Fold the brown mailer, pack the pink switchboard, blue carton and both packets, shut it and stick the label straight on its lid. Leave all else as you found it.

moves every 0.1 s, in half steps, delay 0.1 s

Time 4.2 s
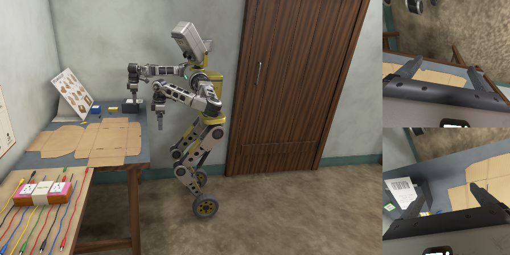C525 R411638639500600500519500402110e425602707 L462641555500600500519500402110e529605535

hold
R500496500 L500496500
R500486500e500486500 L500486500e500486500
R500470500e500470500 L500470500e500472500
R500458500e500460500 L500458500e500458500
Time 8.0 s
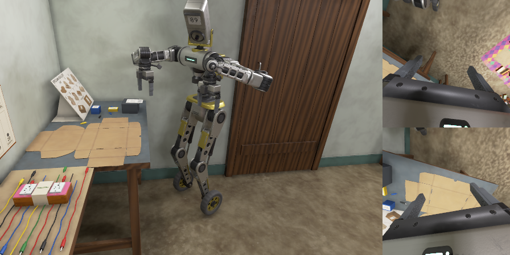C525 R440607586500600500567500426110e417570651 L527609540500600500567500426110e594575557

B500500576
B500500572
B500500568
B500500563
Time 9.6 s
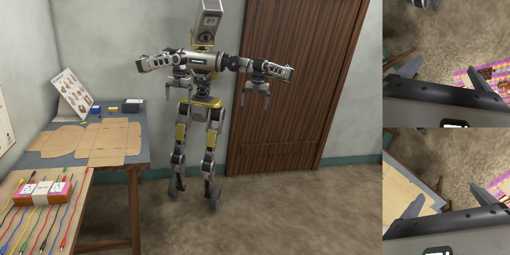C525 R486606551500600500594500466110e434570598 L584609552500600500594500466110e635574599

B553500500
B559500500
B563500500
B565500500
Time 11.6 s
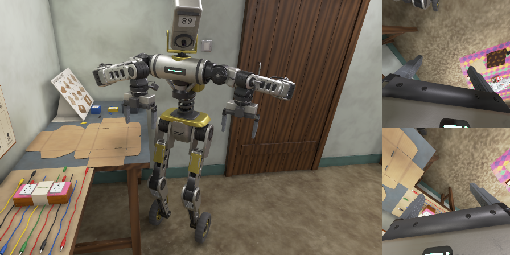C525 R451607476500600500592500460110e403570527 L549609470500600500592500460110e603573514

B500500443
B500500438
L497500499 B500500432
B500500428
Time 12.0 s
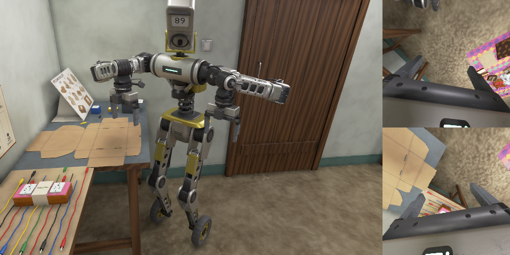C525 R433606485500600500583500445110e394570543 L529609462500600500583500445110e590572496

B500500424
B500500422
B500500420
R501500502 B500500420
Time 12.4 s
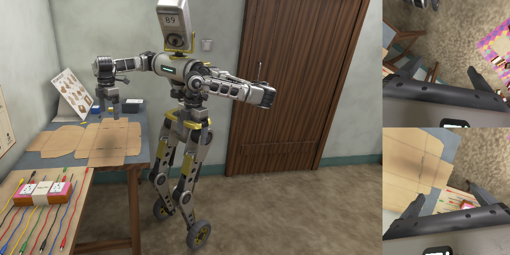C525 R412607501500600500569500427110e388570566 L500609457500600500569500427110e568571476

B500500421
B500500423
B500500425
B500500429
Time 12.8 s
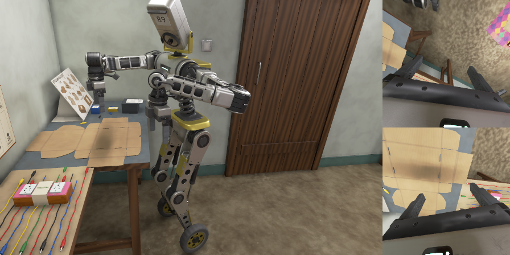C525 R395607523500600500549500413110e387570592 L469609459500600500549500413110e539571460

B500500435
B500500441
B500500448
L500500500 B500500455
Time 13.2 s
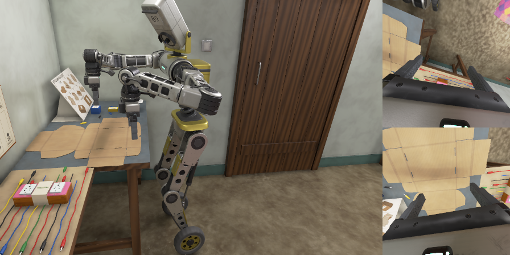C525 R385607544500600500530500405110e391570613 L444609466500600500530500405110e514571453

R499500498 B500500463
L502500499 B500500471
B500500480
B500500490
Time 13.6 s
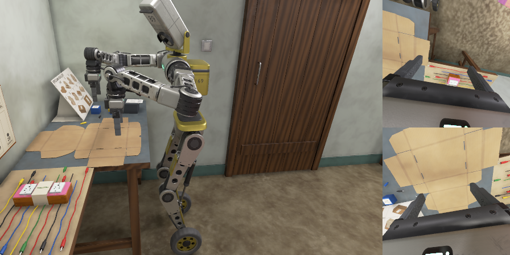C525 R381607557500600500519500402110e395570625 L431609472500600500519500402110e498572452

R501500497 L501500497
hold
hold
hold
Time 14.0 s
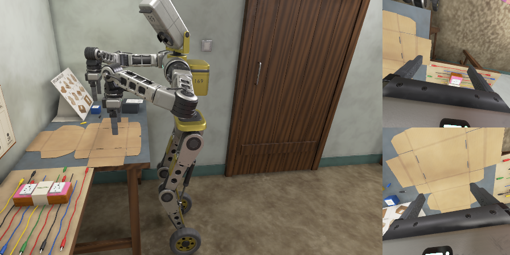C525 R380607558500600500517500401110e396570626 L430609473500600500517500401110e496574452

hold
R527514530491522467460e496500549 L490520506500500500460
R552526561482546434460e498522593 L480538510500498500460e499370503
R556520572480556422460e508552607 L474542515500498500460
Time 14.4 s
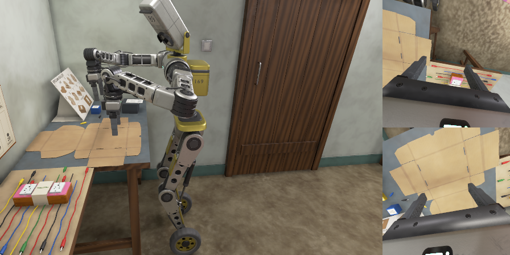C525 R384609563516599495505494400086e396570630 L428612474500600501517501401077e495573452

R558508565482558421460 L468550523500502500460
R551500553486560420460 L469554521500502500460
R540492542488562421468 L472548515501500502470
R528486534493562423500 L474544515
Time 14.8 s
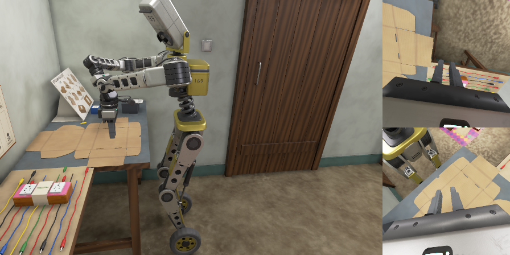C525 R396610576560573465456493410007e399583652 L423622477501600499517499402001e489548454

R516482524498562423500 L474544517501498502500
R501482514500562425500 L474546515
R490486508502562424500 L475546514
R478490504506560422500 L476544516e444492516
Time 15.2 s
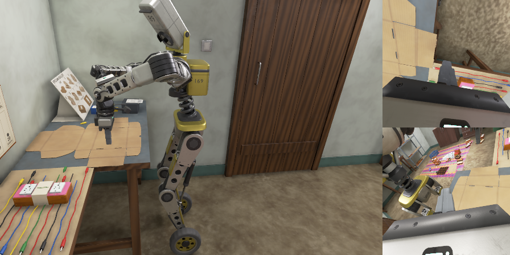C525 R398606580566534433425528441000e409593669 L417633480500600500518500402000e477544456

R470492501509558424500 L476544516e443494518
R461496500510558423500 L475546514
R455502501510556421500 L475544514500498500500
R453508501509554419500 L477540513
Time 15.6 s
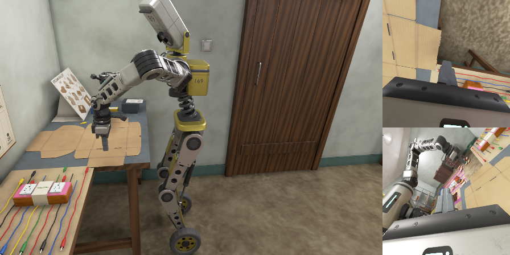C525 R391605580541507409437575477000e419598679 L412643483500600500519500402000e465543459

R450512505508552417500 L481534512
R451514506506550418500 L490520506
R451516506504550419500
R452518510502552418500
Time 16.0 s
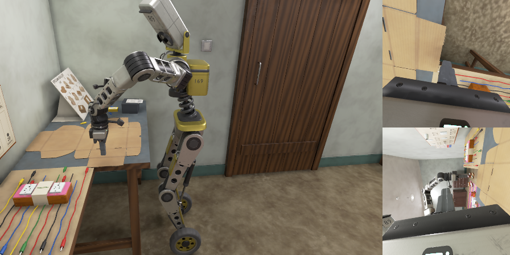C525 R380608581504498400490599498000e427599687 L408649485500600500519500402000e456545462

R455520516499552416500
R455520522497552417500
R457522528496554420500
R458526536495558422500
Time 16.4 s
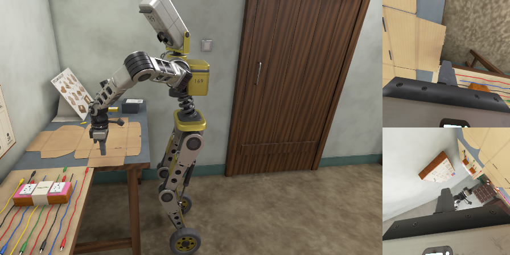C525 R370612585465508406549586489000e431595693 L408648485500600500519500402000e456545462

R460532546495560422500
R463540560497564426500e500470511
R466548572500566429500e500482506
R474558581504566429500
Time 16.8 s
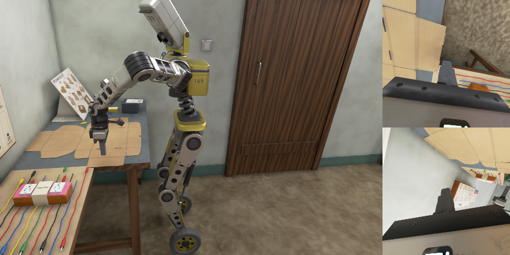C525 R361620597438534430576547455000e432587696 L408649485500600500519500402000e456545462

R484562590509566430500
R500564597513566428500
R516562601516564427500
R536552597520560425500
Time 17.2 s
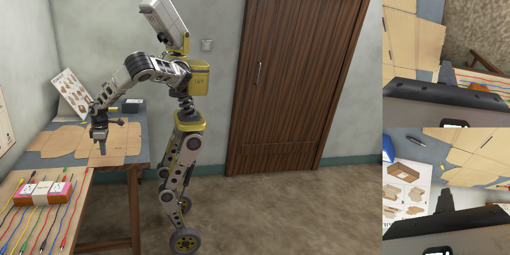C525 R360633617440573466560512421000e431584696 L408648485500600500519500402000e457545462

R557540589521558423500
R576520578522552418500
R585508563519542422500
R555530536511524451500
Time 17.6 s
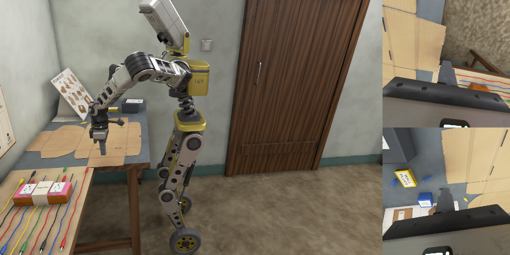C525 R373640635485599496526500404000e427582694 L408648485500600500519500402000e457545462

R518556512503508481500
R503546503
hold
R499500498501500502500
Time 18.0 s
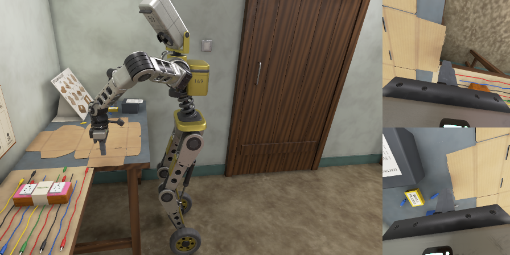C525 R379649639500600500519499402000e426584693 L408649485500600500519500402000e457545462

hold
hold
R498500501
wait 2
L500498496
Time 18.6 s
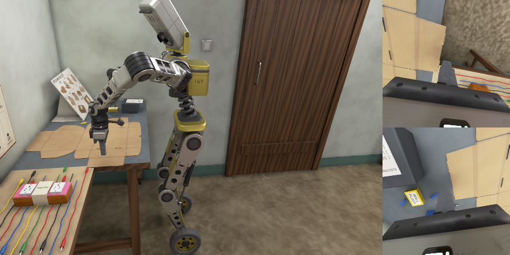C525 R378648638500600500519500402000e425584692 L408648485500600500519500402000e457545462

L503496486498498501500
L506494476
L509490468496496501500e522494491
L511488461494494502500e525488492
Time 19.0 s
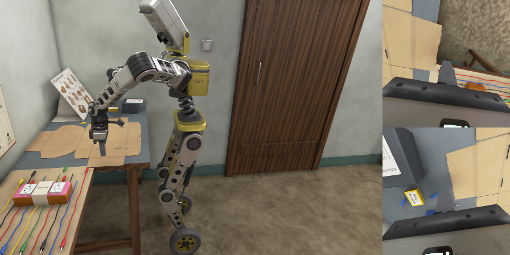C525 R378648638500600500519500402000e425584692 L409647482500600499520499402000e459545461

L515488456494494502500e528486493
L519488450494492502500e535490491
L524486446496492501500e544494487
L529488443496492501500e548498485
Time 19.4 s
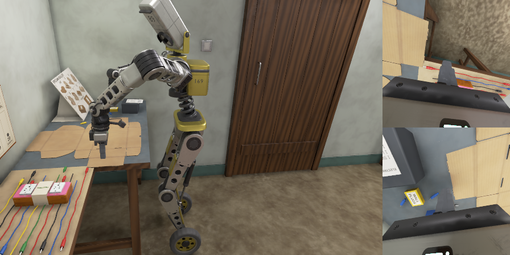C525 R378649638500600500519500402000e425584692 L413645471498600495526495404000e465543459

L533492446496490501500e551502487
L537496451498490501500e549508487
L541498456500492500500e553512488
L542504464502492499500e553516488
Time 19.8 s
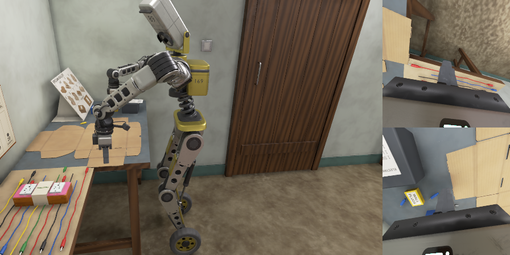C525 R378648638500600500519500402000e426584692 L420643460497600493533495406000e477544456

L541512473504492500500e549526489
L536514482504492500500e552528490
L530514488504490500500e542534492
L524512495506488500500e538536494
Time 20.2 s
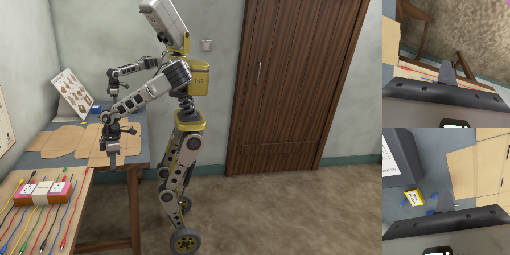C525 R378649638500600500519500402000e426584692 L429645455497600497538498408000e489549453

L518514502506488500500e530542495
L513518510506490498500e524544495
L507520519507494497500e516548496
L500522526508496499500e514552497
